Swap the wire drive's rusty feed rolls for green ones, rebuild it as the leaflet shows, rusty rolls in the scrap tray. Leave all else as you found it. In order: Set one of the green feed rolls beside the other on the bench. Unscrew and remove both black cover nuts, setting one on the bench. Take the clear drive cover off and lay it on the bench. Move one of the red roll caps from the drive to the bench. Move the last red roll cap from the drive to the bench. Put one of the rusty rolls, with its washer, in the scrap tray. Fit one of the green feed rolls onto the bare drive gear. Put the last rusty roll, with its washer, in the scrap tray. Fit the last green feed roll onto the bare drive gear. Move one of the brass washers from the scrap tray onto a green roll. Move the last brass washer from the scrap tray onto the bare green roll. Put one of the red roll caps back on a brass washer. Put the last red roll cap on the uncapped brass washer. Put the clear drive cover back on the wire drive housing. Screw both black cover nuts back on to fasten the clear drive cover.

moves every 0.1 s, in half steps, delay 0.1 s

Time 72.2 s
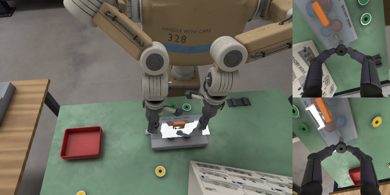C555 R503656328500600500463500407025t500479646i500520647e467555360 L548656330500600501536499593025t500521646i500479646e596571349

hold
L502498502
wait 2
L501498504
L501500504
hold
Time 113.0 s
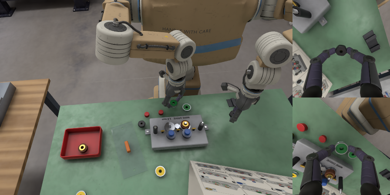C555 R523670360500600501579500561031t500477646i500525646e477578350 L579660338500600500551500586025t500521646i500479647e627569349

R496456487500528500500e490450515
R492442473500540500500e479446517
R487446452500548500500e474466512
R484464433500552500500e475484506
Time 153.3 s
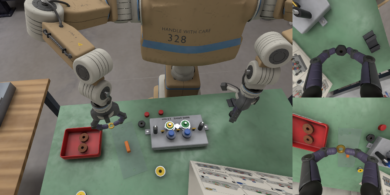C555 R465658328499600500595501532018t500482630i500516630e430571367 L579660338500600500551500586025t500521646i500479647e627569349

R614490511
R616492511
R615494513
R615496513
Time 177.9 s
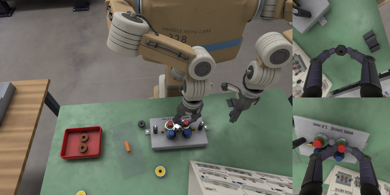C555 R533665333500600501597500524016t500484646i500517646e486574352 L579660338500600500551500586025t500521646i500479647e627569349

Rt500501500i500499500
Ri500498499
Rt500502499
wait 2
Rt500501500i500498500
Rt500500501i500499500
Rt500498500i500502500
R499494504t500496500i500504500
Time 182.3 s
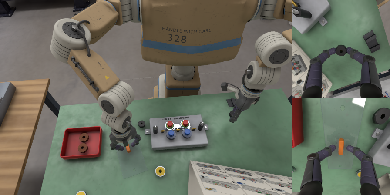C555 R475676314500600500595500532028t500477646i500522647e447580354 L579660338500600500551500586025t500521646i500479647e627569349

R502500502500498500500t500506500i500495500
Rt500506500i500495500
R502496502500500500500t500506500i500495500
Rt500506500i500495500
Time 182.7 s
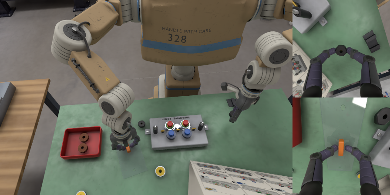C555 R475677314500600500595500532016t500484646i500517647e447580354 L579660338500600500551500586025t500521646i500479647e627569349

Rt500500499i500495500
Rt500508496i500488495
Rt500516492i500477489
R500496502t500523488i500470482
R500480502
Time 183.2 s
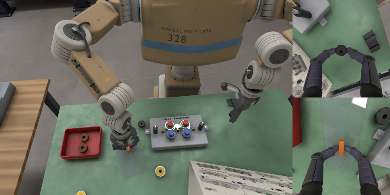C555 R475677314500600501595499532008t500488646i500513646e447580354 L579660338500600500551500586025t500521646i500479647e627569349

R500464502t500522489
R501462504
R501466504
R502478502
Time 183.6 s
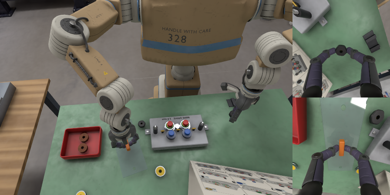C555 R475671314500600500595500532007t500489645i500513646e447577355 L579660338500600500551500586025t500521646i500479647e627569349

hold
hold
hold
R501484504500492500500
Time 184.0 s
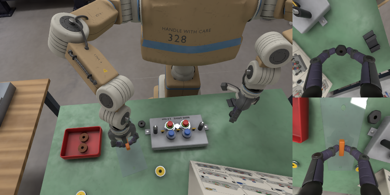C555 R475670314500600500595500532007t500489646i500513646e447576355 L579660338500600500551500586025t500521646i500479647e627569349

R505468505500482500500
R519448509500468500500
R538436514500456502500
R560438519500448502500
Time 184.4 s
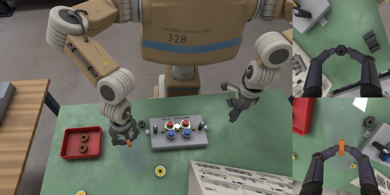C555 R478662315500600500588500548007t500489646i500513646e447572356 L579660338500600500551500586025t500521646i500479647e627569349

R575450523500444500500e550462501
R585464527500442500500e557468500
R585474527502444500500e559478497
R587482529502444498500e561486495
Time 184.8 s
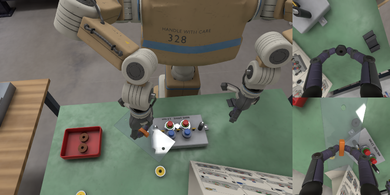C555 R494653320499600500560500580007t500489645i500513646e457563357 L579660338500600500551500586025t500521646i500479647e627569349

R589488527500444498500e563488497
R591494529500442500500
R587496529500446500500
R577500525500452498500
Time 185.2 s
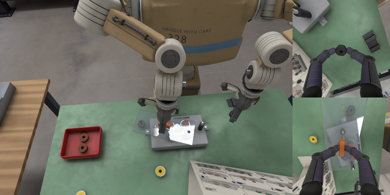C555 R513651325499600500522500598007t500489645i500513646e470560357 L579660338500600500551500586025t500521646i500479647e627569349

R562504521500460498500
R540508514500472498500
R519508509500484500500
R505504505498492500500
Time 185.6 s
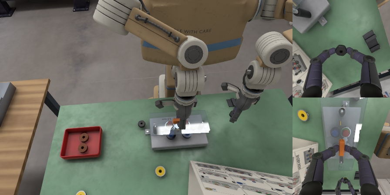C555 R525653329500600501496499600007t500489645i500513646e481560357 L579660338500600500551500586025t500521646i500479647e627569349

hold
R498496502500500498500
hold
hold
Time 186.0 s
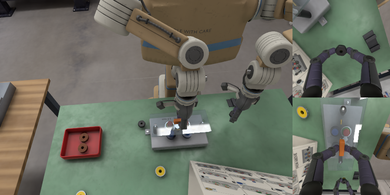C555 R526653329500600501494499600007t500489645i500513646e482561357 L579660338500600500551500586025t500521646i500479647e627569349

R499498504
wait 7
R496498501
hold
hold
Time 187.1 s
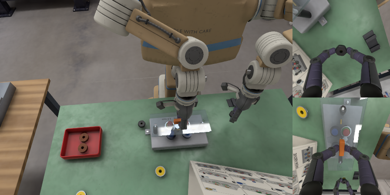C555 R526654329500600501494499600007t500489645i500513646e482561356 L579660338500600500551500586025t500521646i500479647e627569349

hold
R498504502
R498512502t500520490i500469482
R498512502
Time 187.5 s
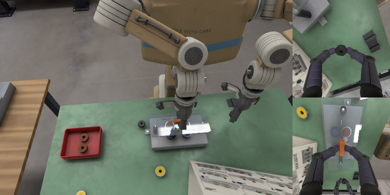C555 R525654329500600501494499600007t500489645i500513646e481561356 L579660338500600500551500586025t500521646i500479647e627569349

R498510502
R499514504
R497516504
R497508504
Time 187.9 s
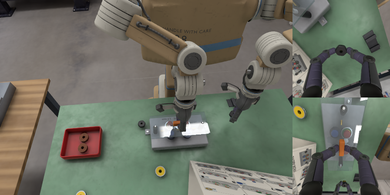C555 R525658329500600501494499600007t500489646i500513646e482564355 L579660338500600500551500586025t500521646i500479647e627569349

hold
hold
R498498502t500511496i500484493
Rt500501500i500499500
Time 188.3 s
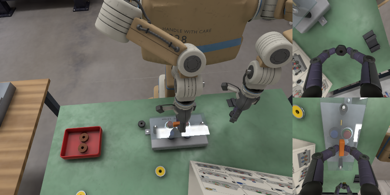C555 R525659329500600501494499600007t500489646i500513646e482564355 L579660338500600500551500586025t500521646i500479647e627569349

Rt500498500i500502500
Rt500496500i500504500
R497488504t500491499i500508499
R497474504t500490500i500509500
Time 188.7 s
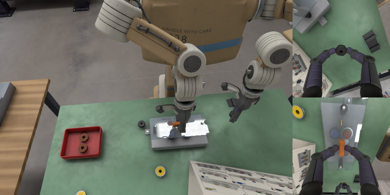C555 R525659329500600501494499600013t500486646i500515647e482564355 L579660338500600500551500586025t500521646i500479647e627569349

R493462503500502500500t500493500i500506500
R485460506t500494500i500506500
R460466514500504500500t500493500i500507500
R432478522500506500500e436476511
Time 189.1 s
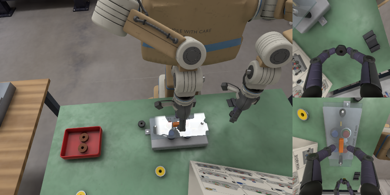C555 R524652329500600500495500600030t500476646i500523646e480560357 L579660338500600500551500586025t500521646i500479647e627569349

R411488525500506500500
R401496528500506500500
R401512530502506500500
R409530527502508502500
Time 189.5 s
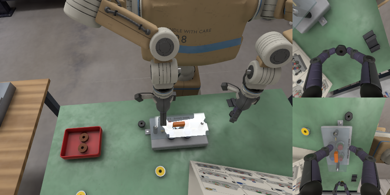C555 R506650334501600500499500600042t500470646i500529646e462556360 L579660338500600500551500586025t500521646i500479647e627569349

R430554522502508502500
R447572518500506500500e463542491
R468572511500506500500
R485560508
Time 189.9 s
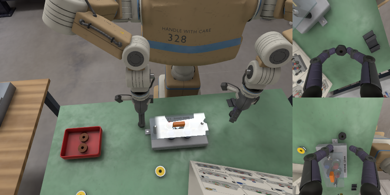C555 R491661338500600500504500600042t500470646i500529646e449562360 L579660338500600500551500586025t500521646i500479647e627569349

R495542505500504502500
R500524502
R500510502
hold
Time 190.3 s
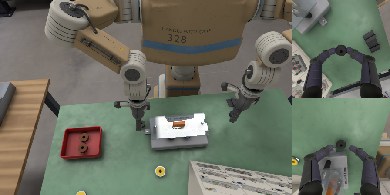C555 R488671339500600501507499600042t500470646i500529646e448569357 L579660338500600500551500586025t500521646i500479647e627569349

hold
Li500524490
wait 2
R504498503
R504496501
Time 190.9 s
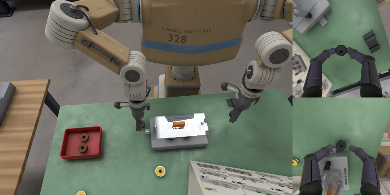C555 R488672339500600501507499600042t500470646i500529646e448569357 L579660338500600500551500586025t500521646i500479647e627569349

hold
hold
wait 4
R501512504
R503524505
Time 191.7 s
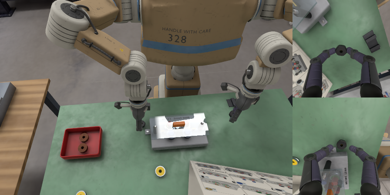C555 R489672339500600501507499600042t500470646i500529646e449569357 L579660338500600500551500586025t500521646i500479647e627569349

R501526504e496530489
R500520502t500505500i500495500e493532491
R500510502
hold
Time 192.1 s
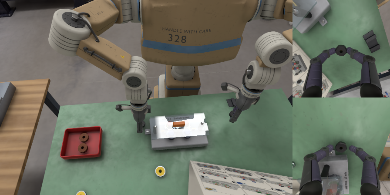C555 R489677339500600501507499600041t500471646i500529646e448574355 L579660338500600500551500586025t500521646i500479647e627569349

Rt500505500i500495500
Ri500496500
Rt500505500i500496500
Rt500501500i500499500
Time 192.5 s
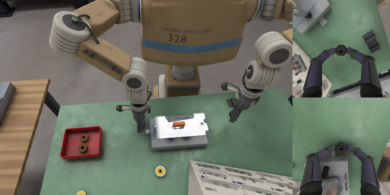C555 R489677339500600501507499600029t500477646i500523646e448575355 L579660338500600500551500586025t500521646i500479647e627569349

Rt500506498i500490497
Rt500512495i500481493
R502494502t500516494i500476490
R502480502
R500466502t500516494i500476491
R500462502
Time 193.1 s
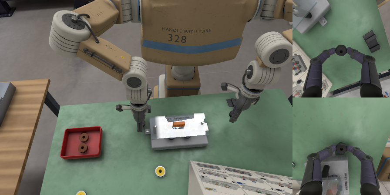C555 R489676339500600501507500600025t500479645i500521646e448574355 L579660338500600500551500586025t500521646i500479647e627569349

R500468502
R502480502
hold
hold
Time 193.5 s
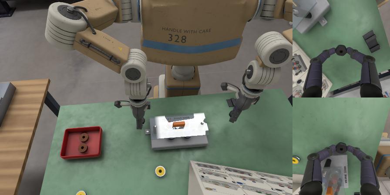C555 R489670339500600500507500600025t500479645i500521646e447570357 L579660338500600500551500586025t500521646i500479647e627569349

hold
R500492502500488500500 L496482501500498500500
R500486502500472500500 L488468500500496500500
R500476502500446500500 L461460492500494500500
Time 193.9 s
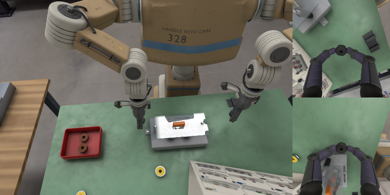C555 R489669339500600501501499600025t500479645i500521646e447570357 L578658338500600500550500587025t500521646i500479647e627569349

R502468502500426500500 L431462486500490500500
R502464500500414498500e506468513 L408474480500488500500
R504462499500408498500 L400488477500488500500
R507462497500406500500 L408500480500488502500
